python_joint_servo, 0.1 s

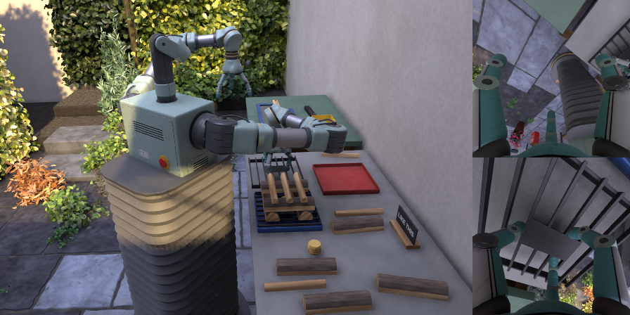R joints 79 43 -86 123 -136 111 95, 406 -174 899, 0 0 -100, -63 78 0, 67, tips 0 -53 147, 30 20 146, -28 21 146. L joints 119 25 -102 84 -103 116 -57, 523 132 1152, 0 0 -100, 26 -97 0, 142, tips 0 82 147, 71 -41 147, -71 -41 147. Torso joints 368. Base. Camera -686 -880 1624, 68 57 -46, 63 -78 -4
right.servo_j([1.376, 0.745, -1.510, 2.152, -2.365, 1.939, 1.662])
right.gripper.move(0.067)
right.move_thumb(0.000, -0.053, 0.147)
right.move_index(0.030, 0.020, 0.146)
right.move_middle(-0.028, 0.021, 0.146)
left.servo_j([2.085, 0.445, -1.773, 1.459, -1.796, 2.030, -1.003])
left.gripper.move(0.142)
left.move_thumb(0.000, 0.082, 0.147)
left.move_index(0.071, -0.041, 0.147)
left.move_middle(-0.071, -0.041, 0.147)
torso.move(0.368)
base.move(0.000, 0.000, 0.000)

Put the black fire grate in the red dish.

right.servo_j([1.399, 0.745, -1.500, 2.158, -2.347, 1.957, 1.658])
right.gripper.move(0.052)
right.move_thumb(0.000, -0.024, 0.142)
right.move_index(0.010, 0.003, 0.138)
right.move_middle(-0.008, 0.000, 0.135)
left.servo_j([2.085, 0.446, -1.772, 1.461, -1.796, 2.029, -1.002])
